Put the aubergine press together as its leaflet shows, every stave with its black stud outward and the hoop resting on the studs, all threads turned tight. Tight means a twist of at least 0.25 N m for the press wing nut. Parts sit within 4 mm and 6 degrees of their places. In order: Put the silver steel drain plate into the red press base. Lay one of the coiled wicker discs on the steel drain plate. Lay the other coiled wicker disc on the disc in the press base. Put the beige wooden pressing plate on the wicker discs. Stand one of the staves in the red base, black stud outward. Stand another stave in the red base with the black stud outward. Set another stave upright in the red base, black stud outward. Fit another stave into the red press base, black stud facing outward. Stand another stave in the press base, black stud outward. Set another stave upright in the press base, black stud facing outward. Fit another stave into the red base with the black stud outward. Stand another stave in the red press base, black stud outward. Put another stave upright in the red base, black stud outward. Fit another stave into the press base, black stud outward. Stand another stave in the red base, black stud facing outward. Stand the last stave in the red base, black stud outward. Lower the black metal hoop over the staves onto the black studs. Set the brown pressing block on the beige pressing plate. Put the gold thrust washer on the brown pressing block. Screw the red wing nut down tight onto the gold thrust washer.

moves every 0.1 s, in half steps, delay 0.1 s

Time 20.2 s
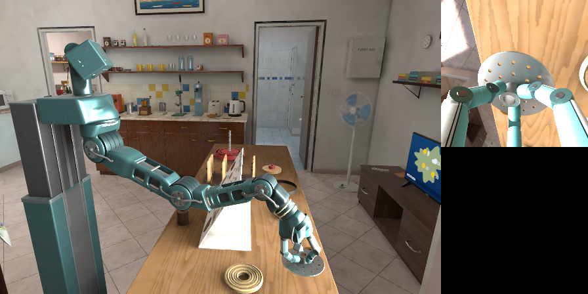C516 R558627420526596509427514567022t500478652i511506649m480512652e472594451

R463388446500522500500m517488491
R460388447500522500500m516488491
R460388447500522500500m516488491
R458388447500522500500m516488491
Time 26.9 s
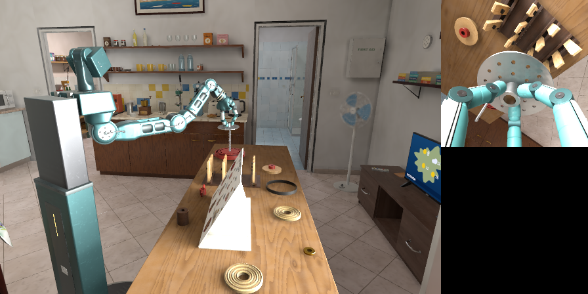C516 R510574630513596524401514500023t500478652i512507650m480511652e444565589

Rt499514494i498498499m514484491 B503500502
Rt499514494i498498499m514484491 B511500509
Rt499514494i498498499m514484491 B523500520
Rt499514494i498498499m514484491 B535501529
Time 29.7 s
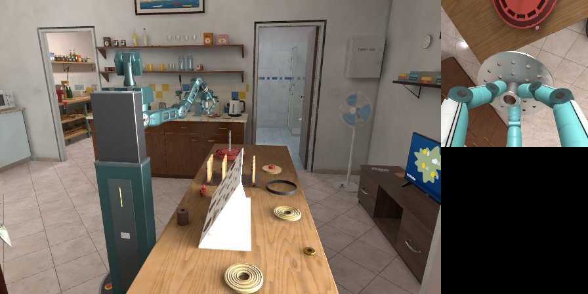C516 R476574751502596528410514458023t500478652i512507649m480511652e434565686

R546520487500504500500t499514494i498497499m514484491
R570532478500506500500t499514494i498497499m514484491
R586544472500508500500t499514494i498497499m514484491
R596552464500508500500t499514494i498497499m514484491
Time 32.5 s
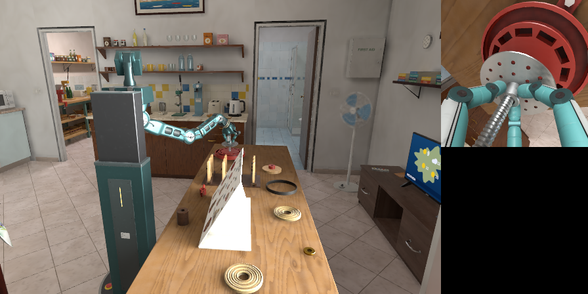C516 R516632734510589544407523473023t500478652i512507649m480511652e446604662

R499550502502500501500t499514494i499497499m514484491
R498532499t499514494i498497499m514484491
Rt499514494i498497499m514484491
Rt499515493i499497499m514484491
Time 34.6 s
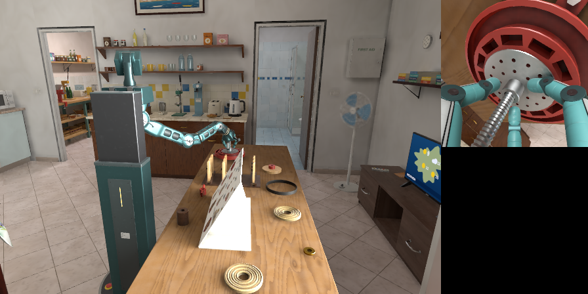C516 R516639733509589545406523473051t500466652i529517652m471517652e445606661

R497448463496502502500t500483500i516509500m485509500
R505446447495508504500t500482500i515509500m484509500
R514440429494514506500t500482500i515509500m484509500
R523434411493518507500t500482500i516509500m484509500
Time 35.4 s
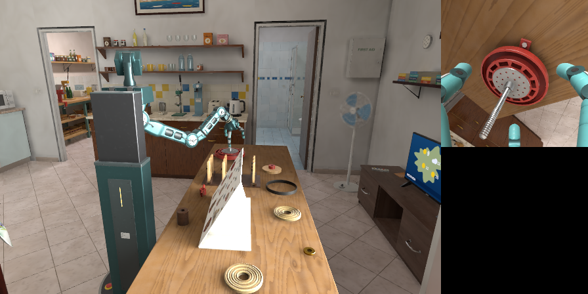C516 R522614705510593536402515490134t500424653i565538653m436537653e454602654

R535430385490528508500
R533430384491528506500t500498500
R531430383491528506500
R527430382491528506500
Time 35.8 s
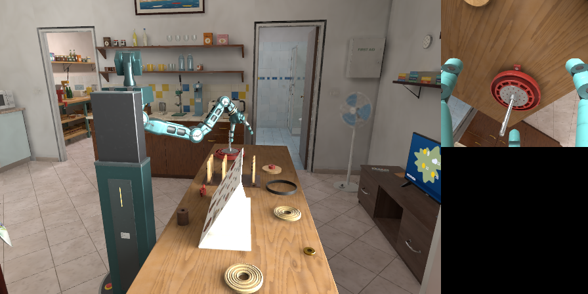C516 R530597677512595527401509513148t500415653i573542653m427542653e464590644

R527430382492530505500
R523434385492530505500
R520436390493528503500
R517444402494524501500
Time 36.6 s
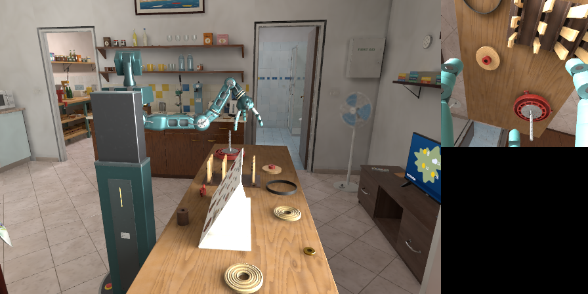C516 R538575637514598515411506544148t500415653i573542653m427542653e473570628

hold
R499500502
B496500495
B483500483
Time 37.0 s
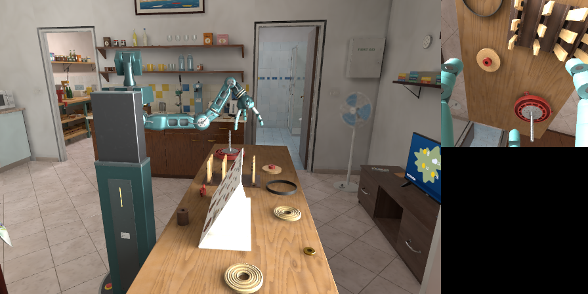C516 R538575637514598515411506544148t500415653i573542653m427542653e473570628

B467501466
R500498486 B456502453
R499496478503502499500 B454502450
B461502460
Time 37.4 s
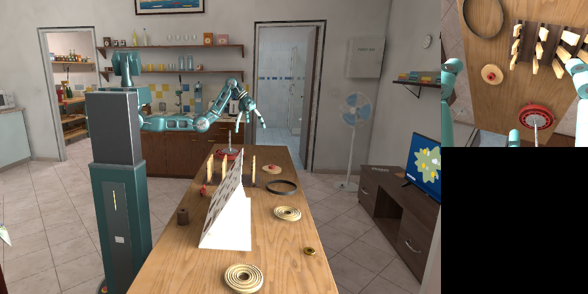C516 R539575613515598513415507552148t500415653i573542653m427542653e474570609

B477501476
R499500521 B490500495
R501502524 B490500510
B478500519
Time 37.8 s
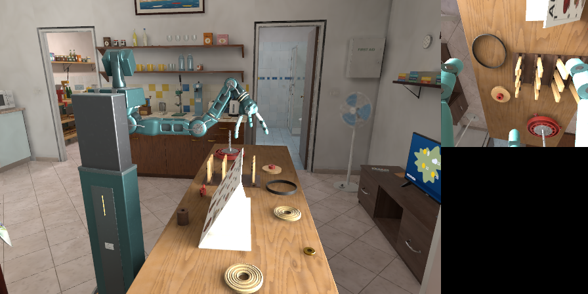C516 R538574588517598513419506559148t500415653i573542653m427542653e472570591

B464499526
R494496480 B452499532
B444499536
R498500499500498500500 B438498540
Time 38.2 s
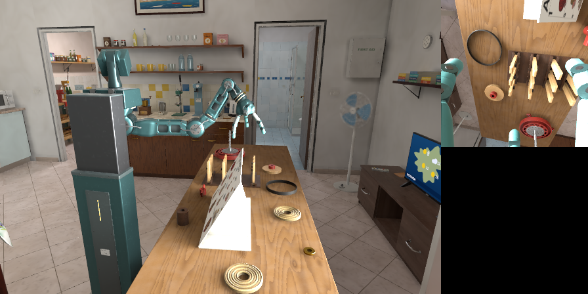C516 R533575587516598513415506553148t500415653i573542653m427542653e467570584

R503502507 B435498545
B435497544
B437498542
B442498538
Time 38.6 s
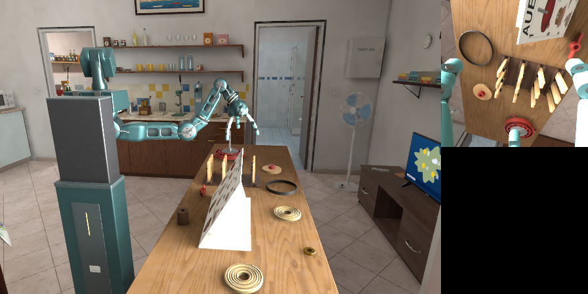C516 R524575580514598515409506541148t500415653i573542653m427542653e459570569

R500500500 B449498533
B459499528
B470499519
B483500511
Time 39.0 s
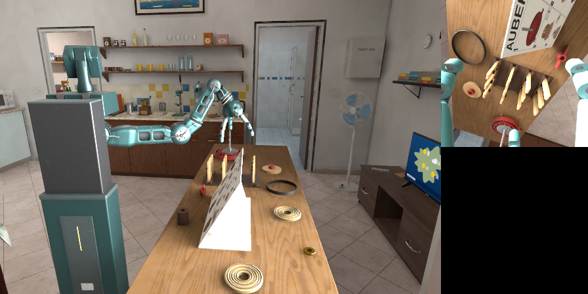C516 R516574571512598517405506531148t500415653i573542653m427542653e453570553

R501500503 B491500502
B487500490
B473500478
B458501468
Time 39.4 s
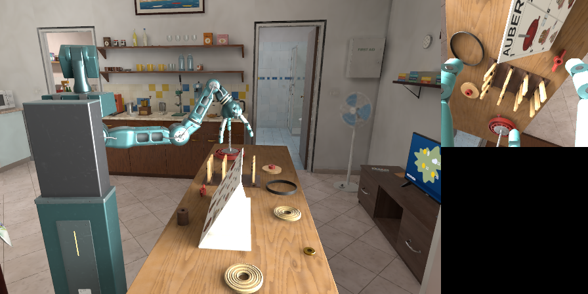C516 R516575566512598516405507531148t500415653i573542653m427542653e454570545

R501496479503502499500 B449502462
B448502462
B455501469
B469500479
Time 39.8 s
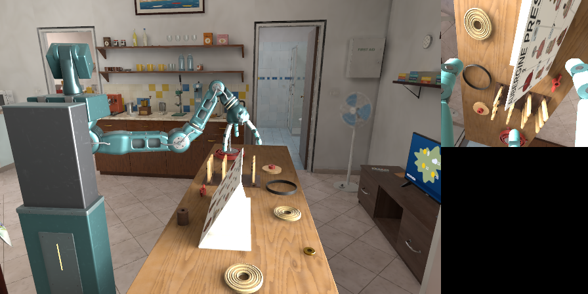C516 R522574531514598516409506541148t500415653i573542653m427542653e457570521

B486500489
R499502516
hold
hold
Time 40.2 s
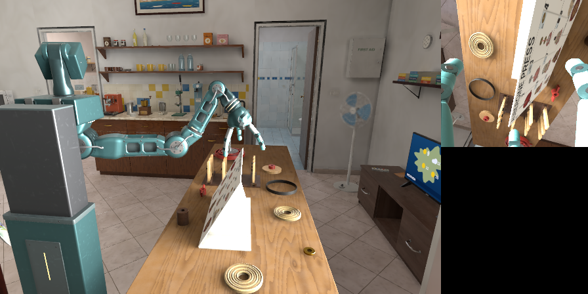C516 R522575518515598515411506545148t500415653i573542653m427542653e457571510

R500500496
hold
hold
hold
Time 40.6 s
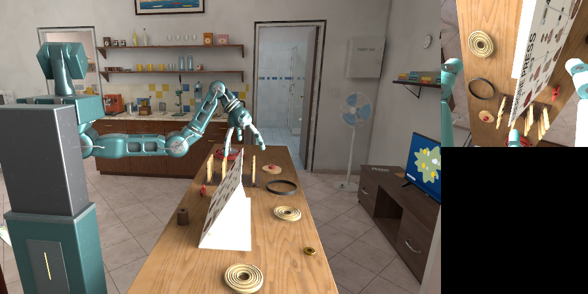C516 R523575518515598515411506545148t500415653i573542653m427542653e457571510

R506514480500508504500
R509530451498516506500
R513546423499522509500
R514554407499528513500
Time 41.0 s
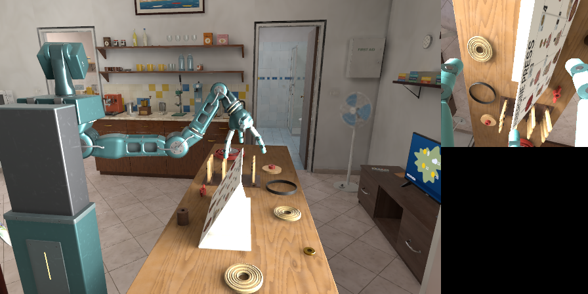C516 R524579512513598513414504551148t500415653i573542653m427542653e458573505

R511558396498532515500
R503560391497532512500
R490558388497530512500
R481554384497528512500
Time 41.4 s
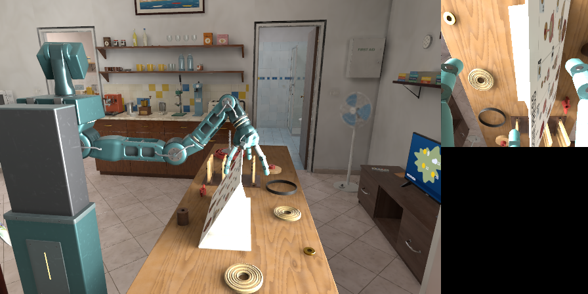C516 R525592489505599510428497569148t500415653i573542653m427542653e458576493

R479548380498528511500
R478550382497528508500
R483556388498528503500
R488566395499528502500
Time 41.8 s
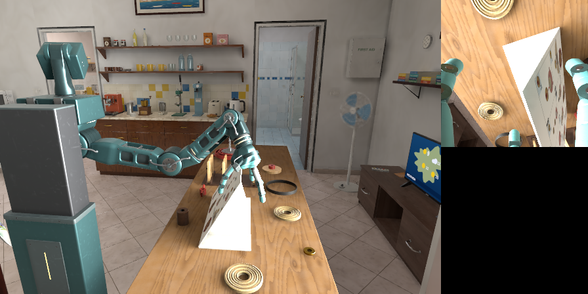C516 R520603464500600509444493583148t500415653i573542653m427542653e456582480

R485578408497526501500
R475590420496522502500
R467600432494520501500
R462606441493520500500
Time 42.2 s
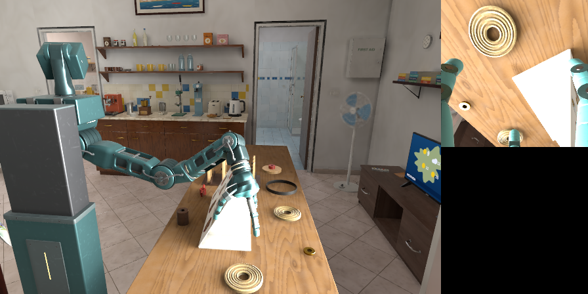C516 R517618447500600508459493591148t500415653i573542653m427542653e453589473

R459606448492518502500
R461598454492516502500
R469580464493514500500
R475562475496510500500
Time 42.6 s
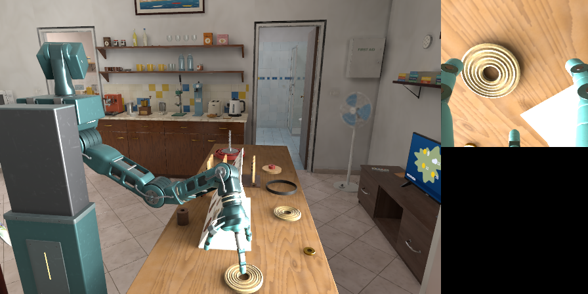C516 R508642434500600502473498596148t500415653i573542653m427542653e443607470

R487532487
R494510494
hold
hold
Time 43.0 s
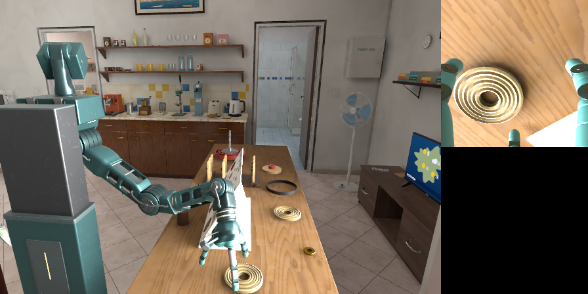C516 R505648431500600500476500597148t500415653i573542653m427542653e442610469

hold
hold
R501500503
hold
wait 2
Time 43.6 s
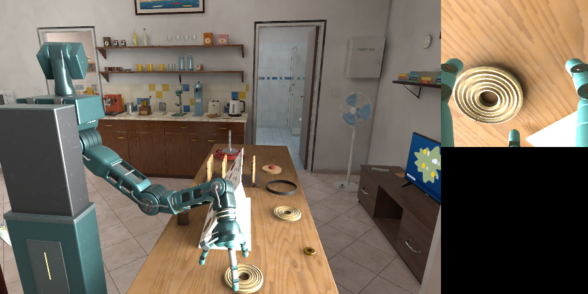C516 R506648431500600500476500597148t500415653i573542653m427542653e442610469

R500520500
R500536500
R499530502
hold
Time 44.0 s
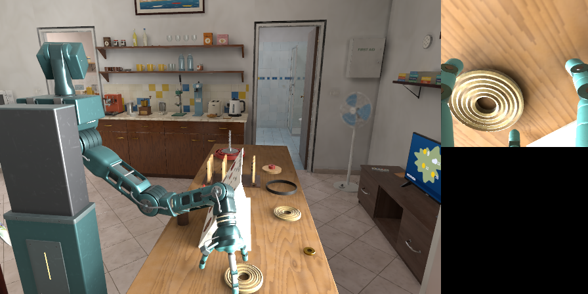C516 R506653432500600500476500597148t500415653i573542653m427542653e441611470

hold
hold
R500500500t500506500i495497500m505497500
R500502500t500511500i490494500m510494500
Rt500511499
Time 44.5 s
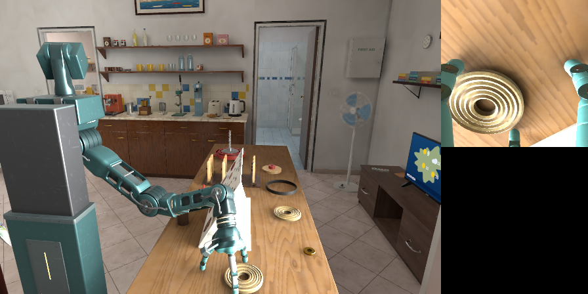C516 R506653432500600500476500597145t500419653i570540653m430540653e441611470

Rt500509499i492495499m509495499
Rt500501500i491495499m499501499
Rt500501502i493496501m509495502
Rt500518504i476486502m529483503
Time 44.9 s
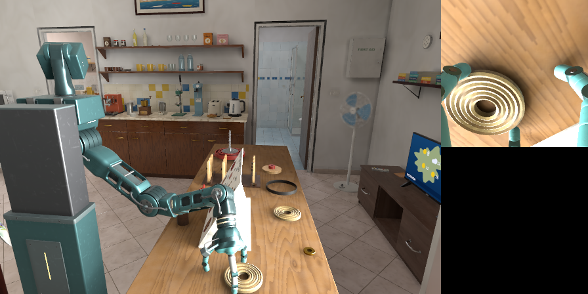C516 R506654432500600500476500597128t500426652i558533652m435537652e441611470

Rt500535502i459477496m548472496
Rt500541500i457475491m550471492
Rt500544498i467481486m554469486
Rt500543495i490494494m548472489
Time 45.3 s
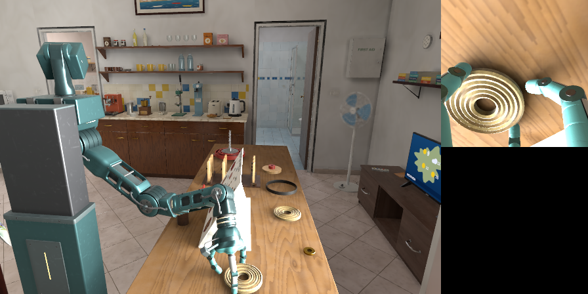C516 R506653432500600500476500597092t500426654i518510649m440534654e441611470

Rt500535497i510506503m539477493
Rt500527499i524513508m529482497
Rt500517501i527515508m523485500
Rt500513502i522513505m520487501
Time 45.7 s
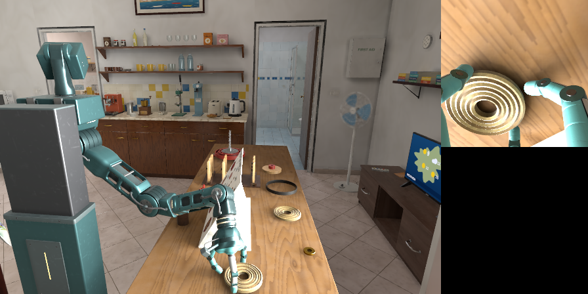C516 R506654432500600500476500597102t500430652i530517651m437536652e441612470

Rt500510501i515509501m518489501
Rt500509501i510506500m515490501
Rt500509501i508504499m513491501
Rt500509502i506503500m512492502
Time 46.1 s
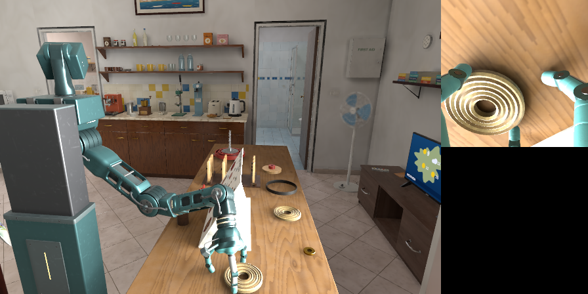C516 R506654432500600500476500597115t500427651i546527653m438536651e441611470

R500486500t500508501i505503500m510493501
R500460500i504502500m510493501
R508434503t500510501i501500500m512492501
R519414507498498499500t500514502i494496500m517489502
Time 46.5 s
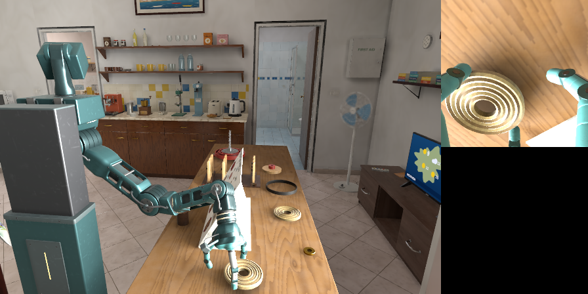C516 R506648432500600500476500597119t500427651i551529653m438536651e441610470

R535400515498494499500t500521502i485491499m526484501
R549388524500490500500t500529501i477486497m535478498
R558382532500486500500t500526501i484491498m533479499
R559378537499484502500t500520501i498499500m527483500
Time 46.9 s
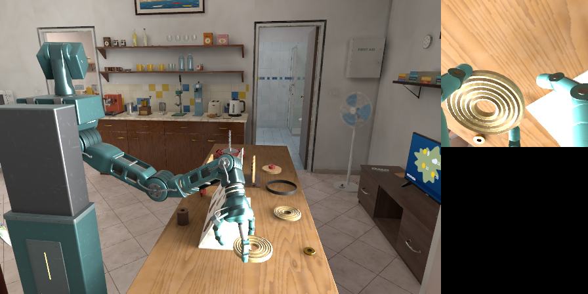C516 R516623436500600500469500595102t500429652i531518651m438536651e452591470

R554380546501480503500t500516501i510506502m521486501
R544380554502474501500t500513501i513508502m518488501
R531384567502470501500t500511501i512507501m515490502
R520390581502466501500t500510501i509505500m513491501
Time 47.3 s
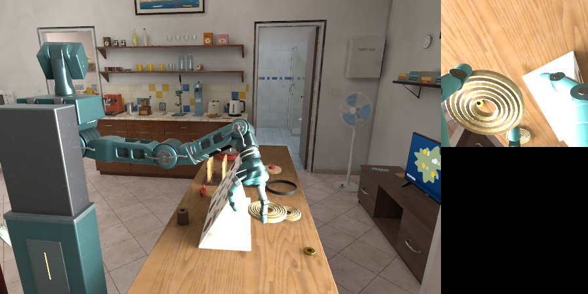C516 R525601446499600500455499589111t500428652i541523653m438536651e457569474

R510406594503466499500t500509502i507504500m512492502
R501426607503466499500i505503500m511492502
R492448618503468499500t500508501i504502499m510493501
R484464627502468497500i503502500
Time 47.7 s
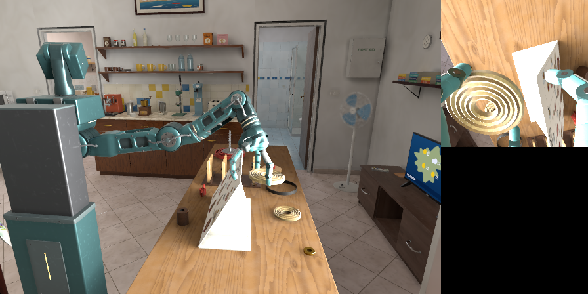C516 R526581470498600501432498573118t500427652i549528653m438536651e459557487

R475476633502470497500t500512501i498499500m514490502
R471486636502470497500t500517501i491495500m520487501
R469490636500472496500t500523501i482490498m528482500
R467496635499472497500t500528501i479488497m534479499
